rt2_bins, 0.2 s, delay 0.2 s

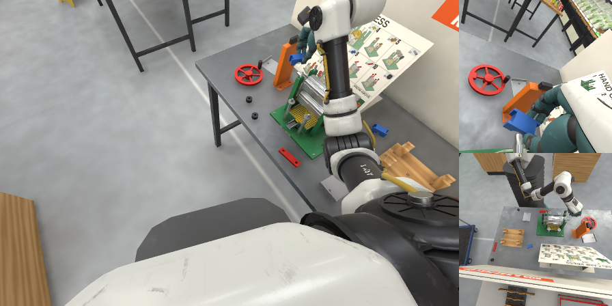R 555 -393 232, 4 1 -100, 99 -14 4, 20, tips 15 30 124, 24 65 126, 6 65 125, -10 43 56, -22 42 51. Base. Camera 70 -21 638, 44 -12 -89, -25 -97 1

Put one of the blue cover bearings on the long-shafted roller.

0 121 119 123 128 128 158 241 128 128 128 128 128 128 128 128 128 128 128 128 128 128 128 128 128 128
